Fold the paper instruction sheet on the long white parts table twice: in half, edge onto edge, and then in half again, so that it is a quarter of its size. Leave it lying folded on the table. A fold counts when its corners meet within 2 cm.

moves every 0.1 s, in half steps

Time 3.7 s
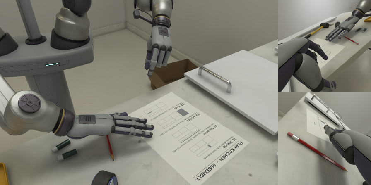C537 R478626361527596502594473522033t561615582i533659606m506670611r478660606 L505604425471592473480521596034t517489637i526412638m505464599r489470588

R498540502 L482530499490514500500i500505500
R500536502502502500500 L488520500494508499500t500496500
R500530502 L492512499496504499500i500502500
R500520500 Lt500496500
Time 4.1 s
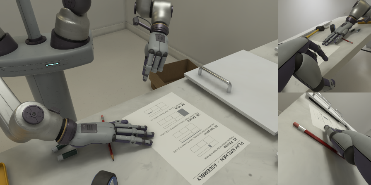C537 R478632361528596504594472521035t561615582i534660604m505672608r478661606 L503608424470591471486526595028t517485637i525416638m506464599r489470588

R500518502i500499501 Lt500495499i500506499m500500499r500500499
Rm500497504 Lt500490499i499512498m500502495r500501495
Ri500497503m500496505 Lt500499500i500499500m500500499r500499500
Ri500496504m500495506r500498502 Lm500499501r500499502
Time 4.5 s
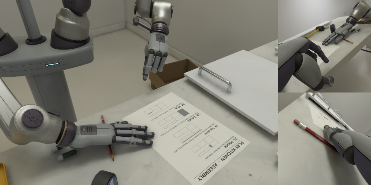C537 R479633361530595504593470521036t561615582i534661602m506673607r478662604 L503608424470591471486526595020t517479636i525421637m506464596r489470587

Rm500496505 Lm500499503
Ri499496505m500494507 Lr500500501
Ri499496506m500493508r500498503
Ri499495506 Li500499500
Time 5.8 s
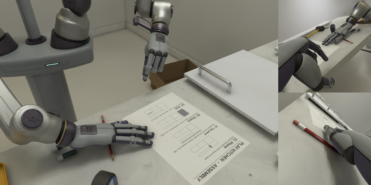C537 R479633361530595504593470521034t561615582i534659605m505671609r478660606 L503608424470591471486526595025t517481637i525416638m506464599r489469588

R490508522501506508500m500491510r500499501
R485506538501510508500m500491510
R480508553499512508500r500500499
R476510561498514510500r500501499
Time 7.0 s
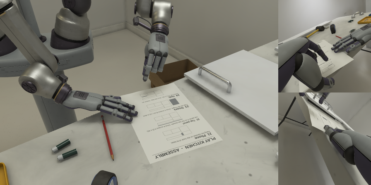C537 R468632394530595495594469487034t561615582i533659606m506671610r478660606 L503608424470591471486526596025t517481637i525416638m506464599r489469588

R483510556500512510500m500493507
R488510544501508508500m500492509
R491504527501504508500
R494496513m500492509
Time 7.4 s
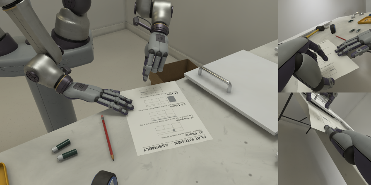C537 R466632402529595492593470480033t561615582i533658606m505670610r478660606 L503608424470591471486526595025t517481637i525416638m506464599r489469588

R497480506499498506500
R500466498498496502500i500500499
R504464476502494500500i500502498m500498502
R509474451506490503500m500505495
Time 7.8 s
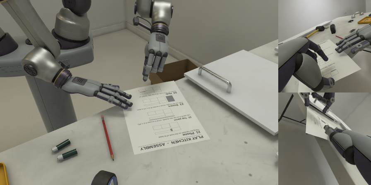C537 R466626401529596492594471483029t561615582i533658606m505663618r478660606 L503608424470591471486526595025t517481637i525416638m505464599r489469588

R512484423503484505500i500501499m500506493 L500500500
R515492407500480502500m500505494
R517502397498480498500
R518512404498480498500
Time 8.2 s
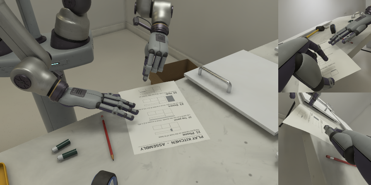C537 R469624382527596496596473495033t561615582i533659606m506670611r478660606 L503608424470591471486526595025t517481637i525416638m506464599r489469588

R511520429498486498500
R505524462498492498500
R505530487500498498500
R502536498502500500500
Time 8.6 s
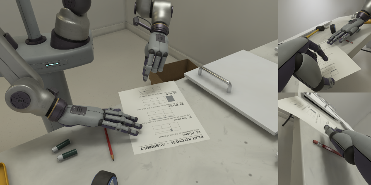C537 R471630371527596498596473503033t561615582i533659606m505670611r478660606 L503608424470591471486526595025t517481637i525416638m506464599r489469588

R502528502502500500500
R500516502
R498512502m500498503
Rm500497504
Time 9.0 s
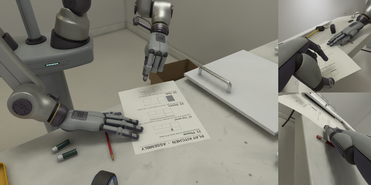C537 R471632371529596498596471503035t561615582i534660603m506672608r478661605 L503608424470591471486526595025t517481637i525416638m506464599r489469588

Ri500498503m500496505
R499508504i500497504
Rm500495506
Rm500495506 L500502500
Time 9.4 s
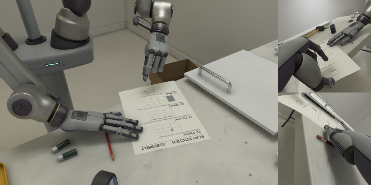C537 R471632371529596498596471503035t561615582i534660604m505672608r478661605 L503608424470591471486526595025t517481637i525416638m505464599r489469588

Ri500498502m500495507 L502516500496500499500
Ri500498503 L502532500490500500500
Ri499496504m500494507 L502542500488496500500
Rm500493508r500499501 L502544500488494500500
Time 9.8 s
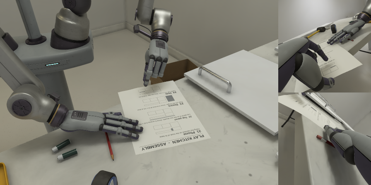C537 R471632371530595498595470503035t561615582i534659604m505672609r478660606 L503615424471589464484533593025t517481637i525416638m505464599r489469588

Ri499496504m500494507 L502538498488492500500
R497508504 L505528497490490498500t500498500i500501500
Ri500497504m500494507 L504516491492490499500t500497500i500502500m500500499r500500499
L505508483492488499500t500493499i499506499m500502496r500501496
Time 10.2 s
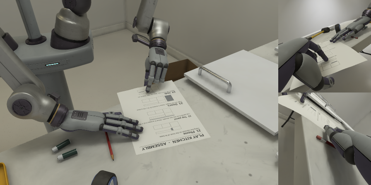C537 R471632371530595498595470503034t561615582i534659605m506671609r478660606 L504620422474586455478540589022t517479637i525418638m505464598r489469588

L506502481494490499500t500497500i500503500m500500499r500501500
Ri499496504m500493508r500501500 L505502483496494499500m500500501r500500501
R497510504 L502498488t500495500i500504500m500500499r500500499
L498494498498502500500t500497500i500503500m500499501r500499501
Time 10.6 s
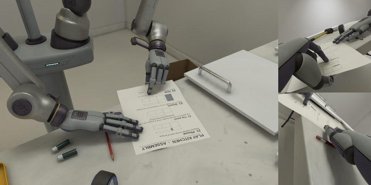C537 R471632371530595498595470503034t561615582i533658605m506671610r478661606 L505620419476585452475542587015t517474637i525422638m505464597r489470587

Ri500497505m500493508 L497492504500504498500t500496500i500503500
Rr500501499 L499490506500506498500t500497500i500505500
Rm500492508 L497486506500508498500i499509500m500500501
Ri500497503 L499486504502508498500t500495500i500505500
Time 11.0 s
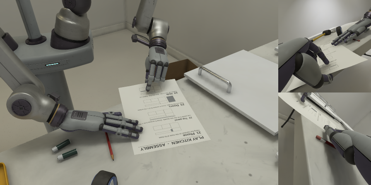C537 R471632371530595498595470503033t561615582i533658606m505670610r478661605 L505617420475585454480542588008t517471637i524430638m506463598r489469588

L500486502502506498500t500491500i500503500
Ri500498502m500492509 L500486500502504498500t500495500i500503500
L500486500502504498500t500497500
L498486500502504498500t500497500i500503500
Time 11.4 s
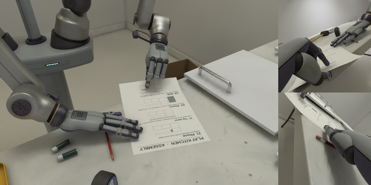C537 R471632371530595498595470503033t561615582i533659606m506670610r478661605 L504615420475586456483541590000t517465637i524433638m505463599r489469588

Ri500499501 L500486500504504499500i500503500
L500486498506502499500t500496500i500503500
Ri500499501 L501486496506500501500t499496500i499504500
Ri500499500 L501484494508498501500t499496500
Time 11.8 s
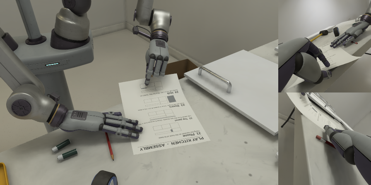C537 R471632371530595498595470503034t561615582i533659606m505670610r478661605 L504611420475588460484537592000t517462637i523437638m506463599r489469588

Rm500492509 L505476487512492502500t499495500i500504501
Ri500497502 L506466481516484503500t499494499i499504500
L507454473517476505500t499493499i499505500
L509446463518470503500t499493499i499506499
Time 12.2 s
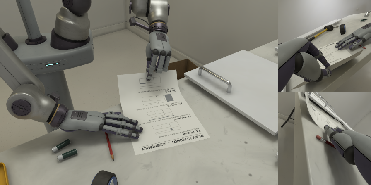C537 R471632371530595498595470503033t561615582i533658605m506670610r478661605 L506603416477592468470525592000t518458637i523442638m505463599r489469588

Ri500497503 L510446455518470499500
Ri500497503 L511452451519474495500t499494499i500505499
Ri500497504 L513456443521480494500t499493499
L516460438523486496500t499492499
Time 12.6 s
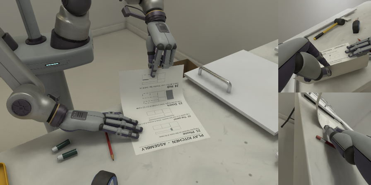C537 R471632371530595498595470503033t561615582i533658606m506670611r478661605 L509593405484596479455512588000t518458638i523443639m505462599r489469588

Rm500492509 L515466432524492504500t499491498
Ri500499502 L514472425524496515500t499491497i499507498m500502498r500501499
L519488422523500519500t500487496i499511496m500502495r500501496
L523506423524502515500t500484494i499515494r500502495
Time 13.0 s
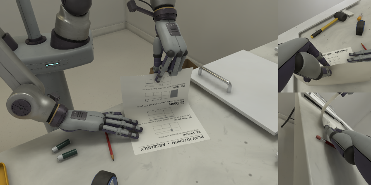C537 R471632371530595498595470503033t561615582i533659606m505670610r478661605 L512589389474597495453492588000t518458638i523444638m506463598r489470586

L523520423524498511500m500502495r500501495
L521528422525494507500m500502495r500501495
Rm500491510 L519534428524494502500t500484495m500502495r500501495
L515536440521496498500m500502495r500501495
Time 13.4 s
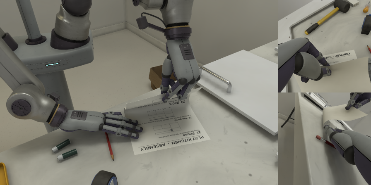C537 R471632371530595498595470503033t561615582i533659606m505670611r478661605 L516595373470594513451473583000t518457638i523444638m505463596r489471579

L512542447519498495500m500502495r500501495
L511548451517498497500m500502495r500501495
Rm500492509 L511544461510498500500m500502495r500500495
Ri500499501 L507536473506500501500m500502495r500500495
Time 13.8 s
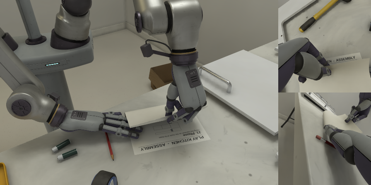C537 R471632371530595498595470503033t561615582i533658606m506670611r478661605 L518605364470593523450464579000t517457638i523444638m505464595r489472573

R497500506 L503520484504500501500m500502495
R497482506m500492508 L501508492m500502495
R499472504 Lm500502495
R500470502i500501499 Lm500502495
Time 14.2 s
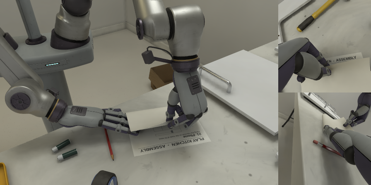C537 R471628372528596498596472502029t561615582i533658607m506663618r478661605 L518606363470592524451463579000t517457638i523444638m506464593r489472570

R494478501m500504496 Lm500502495
R484486499m500506494 Lm500502495
R464496495m500506493 Lm500502495
R441498491
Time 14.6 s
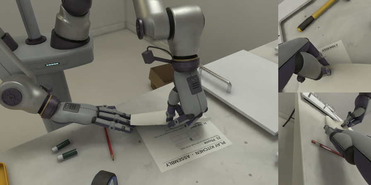C537 R465625371527596498596473502033t561615582i533659606m505669612r478661605 L518606363470592524451463579000t517457638i523444638m506465591r489472570

R432496493m500502498 L500502500m500502495
R440492495502500500500 L500506498
R454488497 L501510494m500501495
R462482497 L503512493m500501495
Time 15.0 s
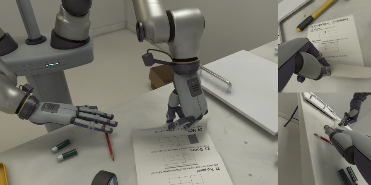C537 R453623370527596499596473502033t561615582i533659606m505670611r478661605 L518608362470592524451463579000t517457638i523444638m505466590r489472570

R472482497500500502500 L503510494
R484488497 Lm500501495
L500502500m500501495
Lm500501495
Lm500501495
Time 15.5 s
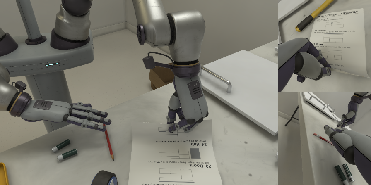C537 R450621369527596499596473502033t561615582i533659606m506670611r478661605 L518609362470592524451463579000t517457638i523444638m506466586r489472570

Lm500501495
R500500500 Lm500501495
L497500516496500501500m500501495
L492500543486502501500m500501495
L490498567479502502500
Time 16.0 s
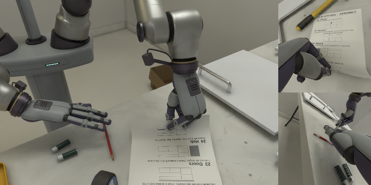C537 R450621369527596499596473502033t561615582i533659606m506670611r478661605 L518609366470593520451467581000t517457638i523444638m506467583r489472570

L485498581477500504500m500501496
L484498587481498505500m500501496
L483498590487498504500
R509500498 L484500588491502504500m500501496
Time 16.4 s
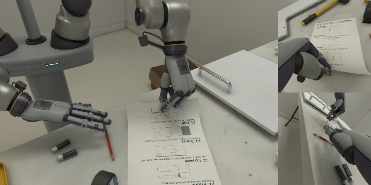C537 R450621369527596499596473502033t561615582i533659606m505670611r478661605 L514609384468594506451478584000t517457638i523444638m506467583r489472570

R523502494500498500500 L483502590493508505500
R536504494 L484502585491510502500
R542504494500498500500 L484500572487508502500
R544502492 L486500566486504501500
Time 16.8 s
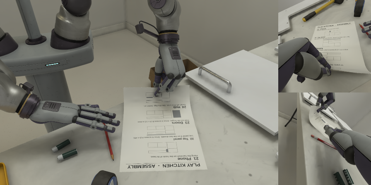C537 R457622368526596499596474503033t561615582i533659606m506670611r478661605 L511609402467594500455484588000t517457638i523444638m506467582r489472570

R540504491500498498500 L487498557484502499500
R540502491 L487498550484498497500
R530502493498498500500 L491498535489496496500
R514502499
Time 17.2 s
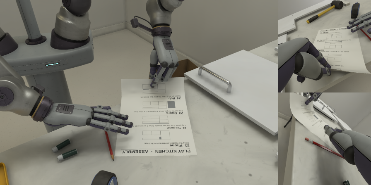C537 R465622367526596500596474505033t561615582i533659606m506670611r478661605 L508608413470595490454495588000t517457638i523444638m506467582r489472570

L500502502
R500498498
L500500500
hold
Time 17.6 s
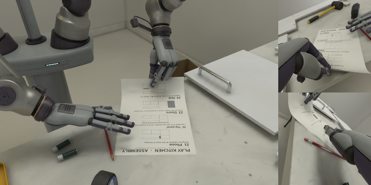C537 R465622367527596499596473505033t561615582i533659606m506670611r478661605 L508608413470595489454495588000t517457638i523444638m505467582r489472570

L498500500504502501500
L498500498512506500500
L501498494518506499500
L503496493520506500500
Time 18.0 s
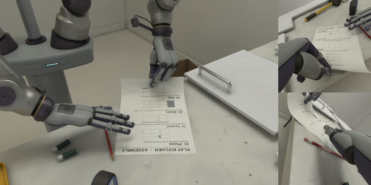C537 R465622366527596499596473505033t561615582i533659606m506670611r478661605 L508608413469595498457488589000t517457638i523444638m506467582r489472570

L504496491520506500500
L504496491518498499500
L504496491514492499500
L505496493510488500500
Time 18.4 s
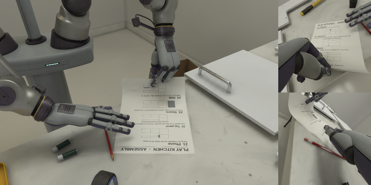C537 R465622366527596499596473505033t561615582i533659606m505670611r478661605 L509607412469594510457476587000t517457638i523444638m505467582r489472570

R502502500 L502496490512488502500
R510504500 L501492486518488501500
R520504500 L505490485522486500500
R528508501498500498500 L509490485520484500500
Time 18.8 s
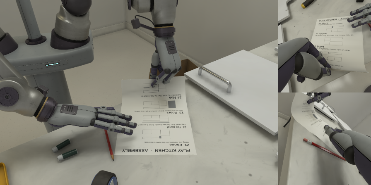C537 R467623366527596499596473505033t561615582i533659606m506670611r478661605 L509606409466592519449465579000t517457638i523444638m506467582r489472570

R534512502496502497500 L508494487516484499500
R532514502 L508494489511484498500
R522516500 L507496493506488499500
R510526500 L504498499502494500500
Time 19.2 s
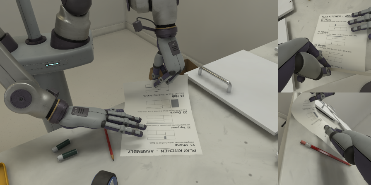C537 R474626367528596498596472505033t561615582i533659606m506670611r478661605 L511605407464590524441458569000t516457638i523444638m506467582r489472570

R502536502502502500500 L500500500
R500538502
R500532500502500502500
R500518500502500502500 L500500500
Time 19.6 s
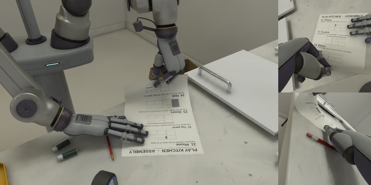C537 R474632367528596499596472504036t561615582i534660603m505673608r478662605 L511605407464590524440458569000t516457638i523444638m506467582r489472570

R498514502m500498503
hold
Ri500497504r500499501
Ri499496505
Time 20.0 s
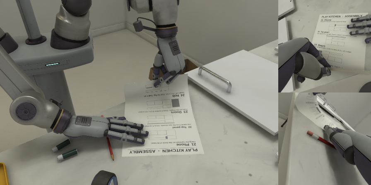C537 R474633367529596499596471504036t561615582i534661602m506673607r478662604 L511605407464590524440458569000t516457638i523444638m506467582r489472570

Rm500497504r500497503
Ri499495506r500496503
Rm500496504r500496504
Ri499494507m500496504
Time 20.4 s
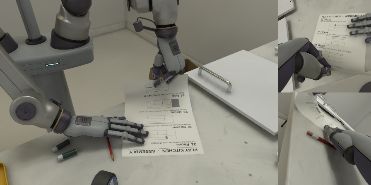C537 R475633367530596499595470504036t561615582i534660603m505673607r478661604 L511605407464590524440458569000t516457638i523444638m505467582r489472570

Rm500494507r500496505
R495510503i499494507m500494507
Rm500493508
Ri499494507r500498504
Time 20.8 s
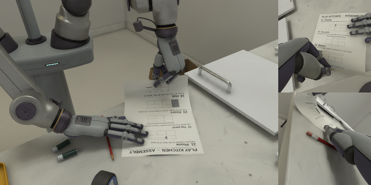C537 R475632367530595499595470504034t561615582i534659604m505671609r478660606 L511605407464590524441458569000t516457638i523444638m505467582r489472570

hold
hold
Rr500498502
Rm500494508
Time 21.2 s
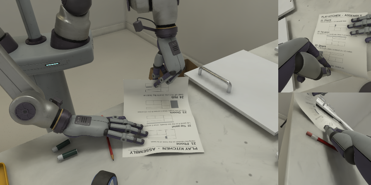C537 R475632367530595499595470504034t561615582i533659605m505671610r478660607 L511605407464590524441458569000t516457638i523444638m506467582r489472570

Rr500498501
Rm500493508r500499501
Rr500499500 L502494490500504500500
Rr500499500 L503480472498516500500
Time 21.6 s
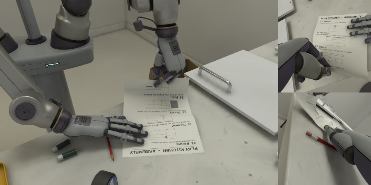C537 R475632367530595499595470504034t561615582i533659605m505671610r478660607 L511603406465590524442459570000t516457638i523444638m505467582r489472570

Rr500499499 L501472453494526501500
L501470441491528502500
Rr500500499 L502474433493524503500
Rr500501500 L503484429498518502500
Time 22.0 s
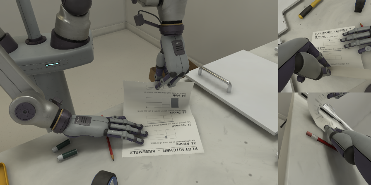C537 R475632367530595499595470504034t561615582i533659605m505671610r478659606 L512597393468591526458462582000t516457638i523444638m506467582r489472570

L501494427500510500500
Rm500492508r500501500 L500502425502502500500
L500506425504500501500
L501506429
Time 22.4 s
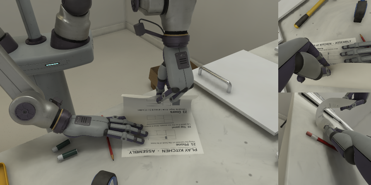C537 R475632367530595499595470504034t561615582i533659605m506670610r478660606 L512598378469590529460460583000t516457638i523444638m505467582r489472570

Rm500491509 L502510433502498498500
Rm500493508 L501514439502498498500
L500520445504500499500
L499524449
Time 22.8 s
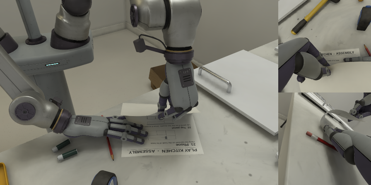C537 R475632367530595499595470504034t561615582i533659605m506670610r478661606 L512601363469590531460458581000t516457638i523444638m505467582r489472570

Rm500493509 L500524455502500500500
Rm500491510 L500518467
Rm500491510 L501512482
Rm500492509 L501506492
